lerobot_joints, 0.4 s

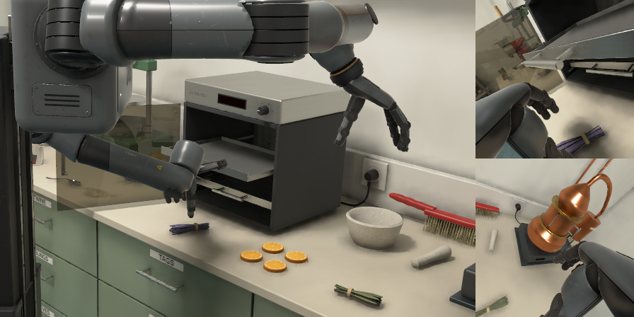R joints 89 36 -76 84 -120 73 -109, 603 52 370, 0 0 -100, 100 0 0, 96, tips 17 -13 122, 29 106 123, 6 107 125, -18 107 121. L joints -38 14 -10 112 -37 -89 126, 233 446 83, 10 23 -97, 37 -91 -18, 64, tips 17 -7 123, 27 -86 125, 6 -87 125, -16 -87 121. Torso joints 929. Camera 284 -1281 704, 4 96 -27, 100 -3 5
{"right_j1.pos": 88.5, "right_j2.pos": 36.3, "right_j3.pos": -76.0, "right_j4.pos": 83.8, "right_j5.pos": -120.2, "right_j6.pos": 73.3, "right_j7.pos": -109.2, "right_grip.pos": 100, "right_thumb_x.pos": 16.8, "right_thumb_y.pos": -12.7, "right_thumb_z.pos": 121.9, "right_index_x.pos": 29.1, "right_index_y.pos": 105.9, "right_index_z.pos": 123.5, "right_middle_x.pos": 5.6, "right_middle_y.pos": 107.0, "right_middle_z.pos": 124.6, "right_ring_x.pos": -18.0, "right_ring_y.pos": 106.8, "right_ring_z.pos": 121.1, "left_j1.pos": -37.7, "left_j2.pos": 14.0, "left_j3.pos": -10.2, "left_j4.pos": 111.6, "left_j5.pos": -37.4, "left_j6.pos": -89.2, "left_j7.pos": 125.7, "left_grip.pos": 66, "left_thumb_x.pos": 16.6, "left_thumb_y.pos": -6.6, "left_thumb_z.pos": 123.4, "left_index_x.pos": 27.2, "left_index_y.pos": -86.4, "left_index_z.pos": 124.6, "left_middle_x.pos": 5.6, "left_middle_y.pos": -86.8, "left_middle_z.pos": 124.7, "left_ring_x.pos": -16.2, "left_ring_y.pos": -87.0, "left_ring_z.pos": 121.0, "t1.pos": 928.9}

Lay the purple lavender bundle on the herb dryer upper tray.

{"right_j1.pos": 88.5, "right_j2.pos": 36.3, "right_j3.pos": -76.0, "right_j4.pos": 83.8, "right_j5.pos": -120.2, "right_j6.pos": 73.3, "right_j7.pos": -109.2, "right_grip.pos": 100, "right_thumb_x.pos": 16.8, "right_thumb_y.pos": -12.7, "right_thumb_z.pos": 121.9, "right_index_x.pos": 29.1, "right_index_y.pos": 105.9, "right_index_z.pos": 123.5, "right_middle_x.pos": 5.6, "right_middle_y.pos": 107.0, "right_middle_z.pos": 124.6, "right_ring_x.pos": -18.0, "right_ring_y.pos": 106.8, "right_ring_z.pos": 121.1, "left_j1.pos": -36.8, "left_j2.pos": 15.4, "left_j3.pos": -9.2, "left_j4.pos": 107.8, "left_j5.pos": -34.6, "left_j6.pos": -83.2, "left_j7.pos": 125.1, "left_grip.pos": 53, "left_thumb_x.pos": 16.6, "left_thumb_y.pos": -13.6, "left_thumb_z.pos": 123.4, "left_index_x.pos": 27.0, "left_index_y.pos": -79.9, "left_index_z.pos": 124.6, "left_middle_x.pos": 5.6, "left_middle_y.pos": -80.3, "left_middle_z.pos": 124.7, "left_ring_x.pos": -16.1, "left_ring_y.pos": -80.8, "left_ring_z.pos": 121.0, "t1.pos": 928.8}
